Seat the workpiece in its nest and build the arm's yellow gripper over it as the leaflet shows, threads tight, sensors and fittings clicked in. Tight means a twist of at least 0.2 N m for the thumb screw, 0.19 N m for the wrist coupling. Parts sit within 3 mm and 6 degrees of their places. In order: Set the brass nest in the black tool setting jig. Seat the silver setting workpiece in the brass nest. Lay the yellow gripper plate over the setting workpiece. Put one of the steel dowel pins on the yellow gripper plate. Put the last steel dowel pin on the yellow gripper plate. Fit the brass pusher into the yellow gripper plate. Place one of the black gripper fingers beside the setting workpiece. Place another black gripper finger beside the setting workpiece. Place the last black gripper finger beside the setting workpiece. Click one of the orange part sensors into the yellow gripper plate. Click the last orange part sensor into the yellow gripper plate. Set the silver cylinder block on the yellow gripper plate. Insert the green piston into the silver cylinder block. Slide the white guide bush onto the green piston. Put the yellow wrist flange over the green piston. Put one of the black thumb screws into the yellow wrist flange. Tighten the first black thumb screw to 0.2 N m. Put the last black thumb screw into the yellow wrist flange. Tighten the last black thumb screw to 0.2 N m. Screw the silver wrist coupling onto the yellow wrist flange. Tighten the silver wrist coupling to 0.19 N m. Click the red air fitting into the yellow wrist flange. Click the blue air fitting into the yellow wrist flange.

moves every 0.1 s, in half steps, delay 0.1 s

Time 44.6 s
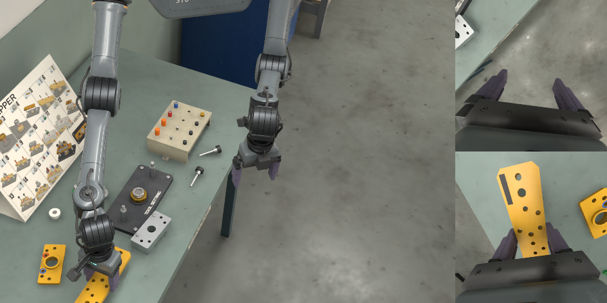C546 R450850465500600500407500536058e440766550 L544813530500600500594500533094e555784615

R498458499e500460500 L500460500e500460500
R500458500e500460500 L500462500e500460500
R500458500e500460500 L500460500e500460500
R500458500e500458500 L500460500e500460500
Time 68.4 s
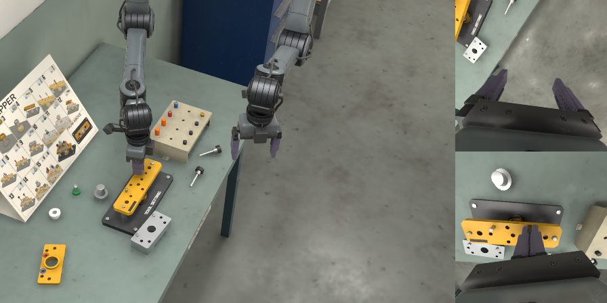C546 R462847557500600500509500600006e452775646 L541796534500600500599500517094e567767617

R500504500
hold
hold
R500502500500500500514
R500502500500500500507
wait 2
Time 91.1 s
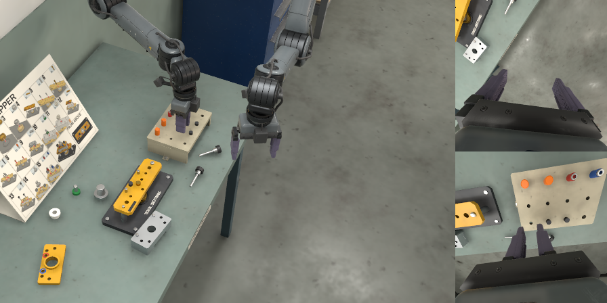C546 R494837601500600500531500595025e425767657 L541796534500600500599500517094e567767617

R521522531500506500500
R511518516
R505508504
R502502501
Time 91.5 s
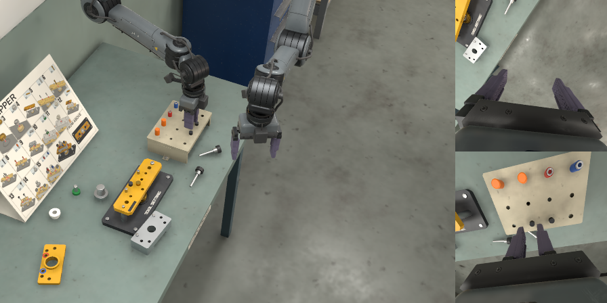C546 R498842607499600500534501594025e424768654 L541796534500600500599500517094e567767617

hold
hold
R500516500
R500530500
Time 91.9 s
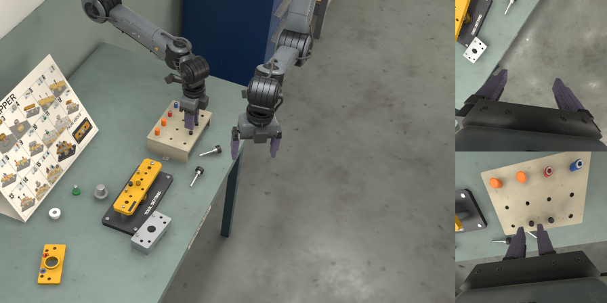C546 R498842607500600500534500594025e425768655 L541796534500600500599500517094e567767617

R500536500
R500536500
R500528500
R500518500
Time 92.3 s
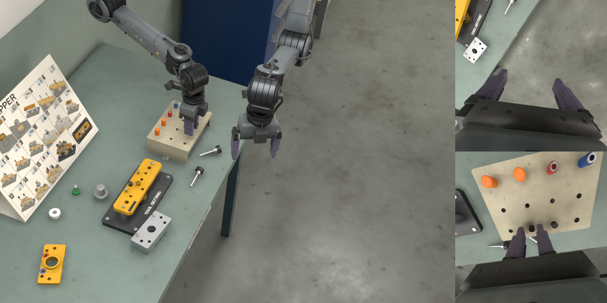C546 R498850607499600500534500594025e428768657 L541796534500600500599500517094e567767617

hold
R500502500
R500500500500500500475
R500500500
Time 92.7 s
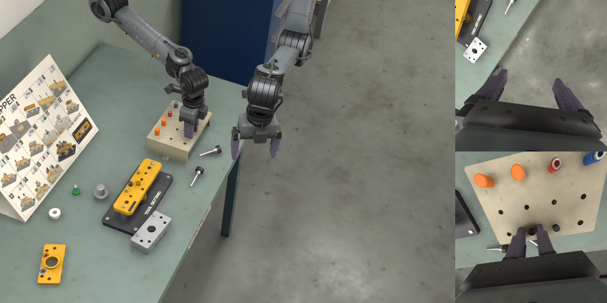C546 R498852607500600500534500594025e429768657 L541796534500600500599500517094e567767617

hold
hold
hold
hold
hold
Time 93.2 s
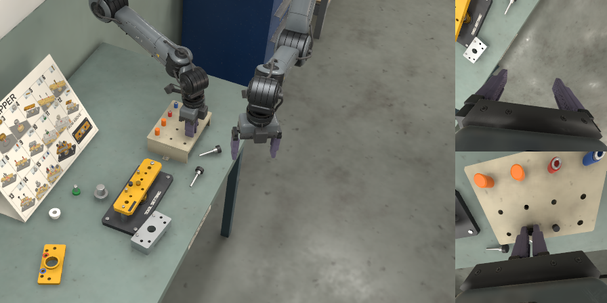C546 R498852607500600500534500594011e429768657 L541796534500600500599500517094e567767617

hold
R500480500
R500460500
R498452499
R500450497
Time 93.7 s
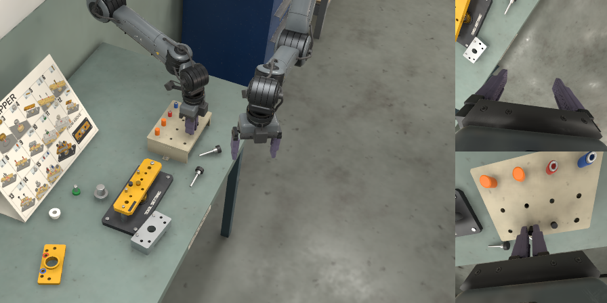C546 R498846607500600500534500594011e425768656 L541796534500600500599500517094e567767617

R492446484500504500500
R484444465500510500500
R470452440500514500500
R461464420500518500500
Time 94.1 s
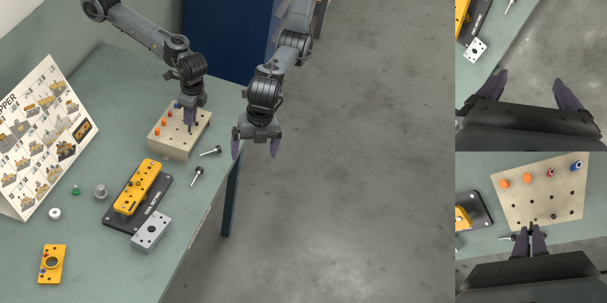C546 R495834601500600500539500592011e425767656 L541796534500600500599500517094e567767617

R456474409500522500500e547516501
R454480405499522502500e549520482
R454486402499522502500e550520470
R453492404500522500500
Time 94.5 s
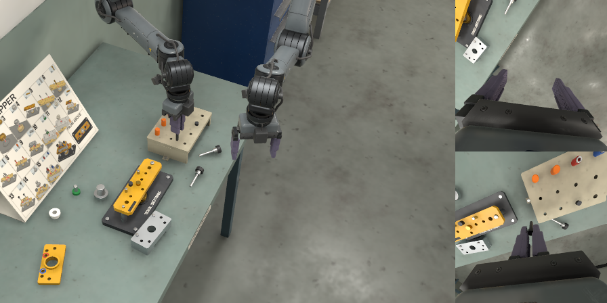C546 R485828581500600500553500585011e437771655 L541796534500600500599500517094e567767617

R454494405500520500500
R453498404499520502500
R452504401499522502500
R456510406499522502500
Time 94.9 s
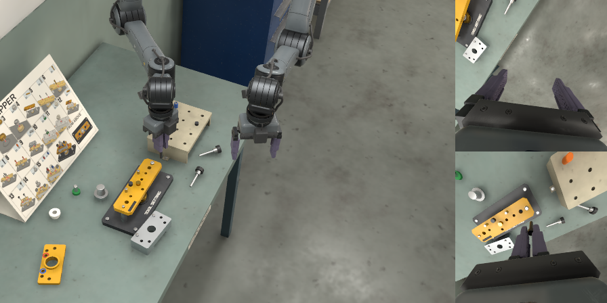C546 R475827559500600500566500575011e448775642 L541796534500600500599500517094e567767617

R463518419499520502500
R468524436500516500500
R481528463500510500500
R492528484
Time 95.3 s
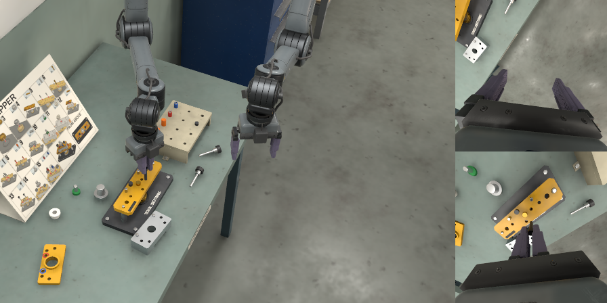C546 R467832543501600501576499565011e454776631 L541796534500600500599500517094e567767617

R498520496
R500506500
hold
hold
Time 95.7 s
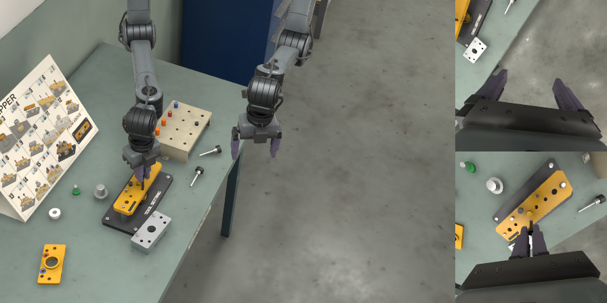C546 R467835542500600500576500564011e454776630 L541796534500600500599500517094e567767617

hold
R497502500
R497504500
R499508502
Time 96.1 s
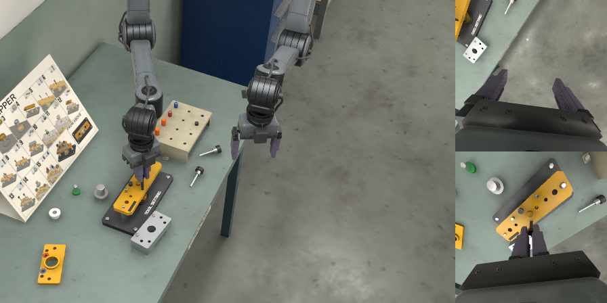C546 R466835542500600500577500564011e454776631 L541796534500600500599500517094e567767617

R500510500
R500510500
R500510500
R500510500
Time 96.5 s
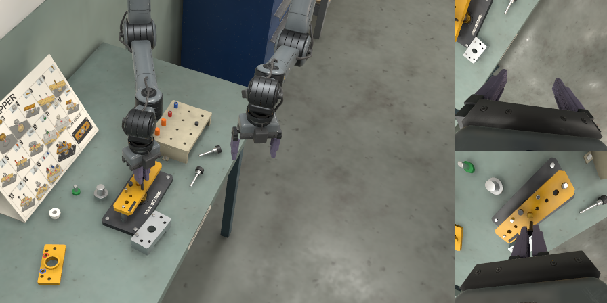C546 R466838542500600500576500564011e455776631 L541796534500600500599500517094e567767617

R500512500
R500510500
R500510500
R500510500
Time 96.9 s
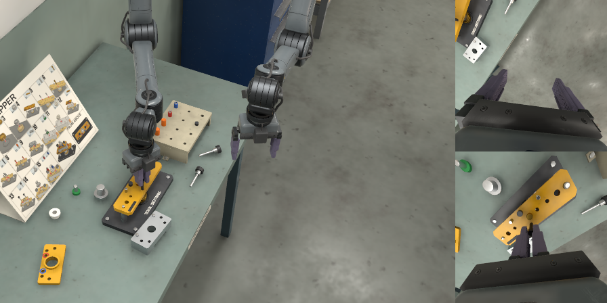C546 R466840542500600500576500564011e456776631 L541796534500600500599500517094e567767617

R500510500
R500510500
R500510500
R500510500
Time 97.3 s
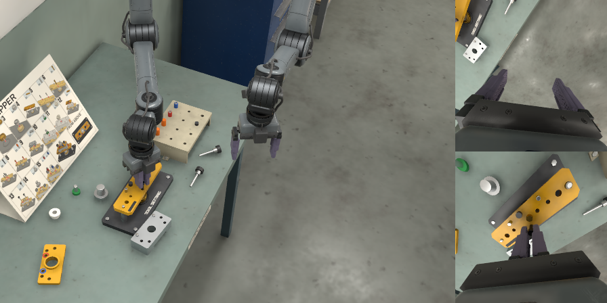C546 R466842542500600500576500564011e457776631 L541796534500600500599500517094e567767617

R500510500
R500510500
R500512500
R500512500
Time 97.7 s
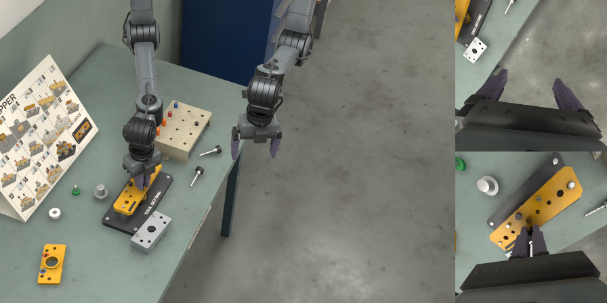C546 R466845542500600500576500564011e458776630 L541796534500600500599500517094e567767617

R500510500
R498510499
R498510499
hold
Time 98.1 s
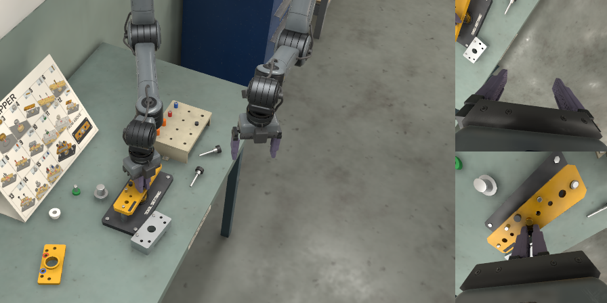C546 R466848542500600500576500565011e459776630 L541796534500600500599500517094e567767617

hold
hold
R499500502499500502514
R499500502499500502507
R500500500500500500500
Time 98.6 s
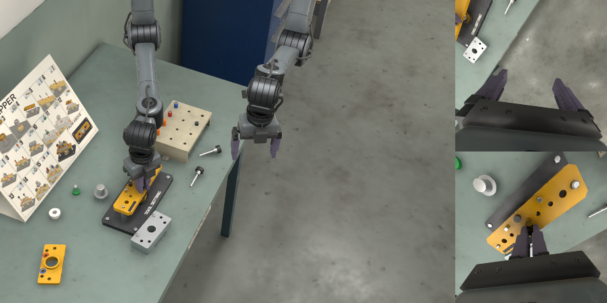C546 R466848542500600500576500564011e458776630 L541796534500600500599500517094e567767617

hold
hold
R500500500
R500496500
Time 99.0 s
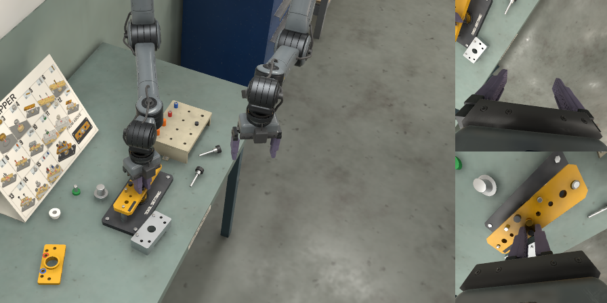C546 R466848542500600500576500564018e458776630 L541796534500600500599500517094e567767617

R502478504
R508460516
R520458546
R535464577500500500507
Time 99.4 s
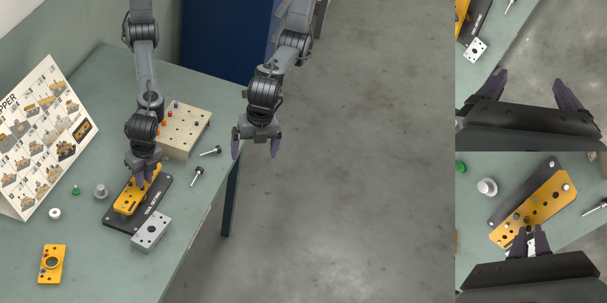C546 R469840547500600500576500564018e455776635 L541796534500600500599500517094e567767617

R544474594
R546482598
R546488598
R546492598
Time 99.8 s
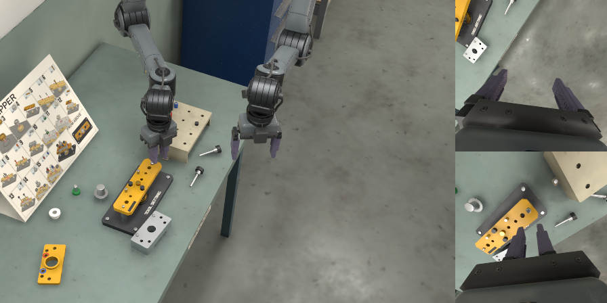C546 R478836568500600499577501564025e445774651 L541796534500600500599500517094e567767617

R546496598
R546498598
R546500598
R547502596
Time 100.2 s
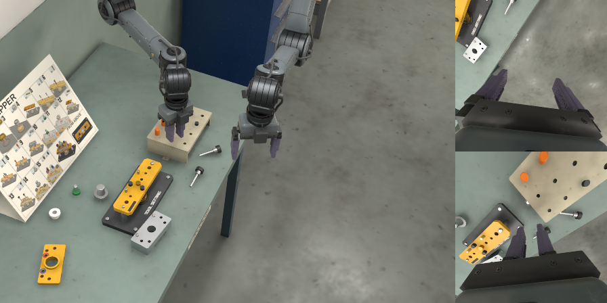C546 R489835590499600499577501564025e431769657 L541796534500600500599500517094e567767617

R547506596501500498500
R547510594
R541516584
R534520568
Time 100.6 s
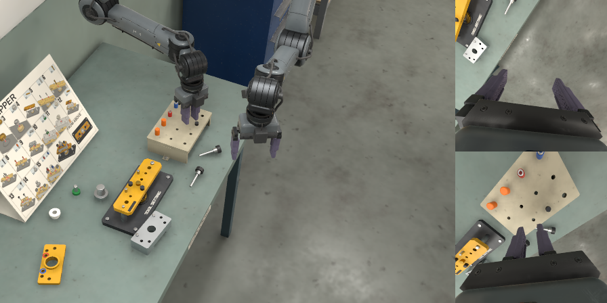C546 R498837611500600499577501564025e421767650 L541796534500600500599500517094e567767617

R524522548
R514522528e518506513
R506512512
hold
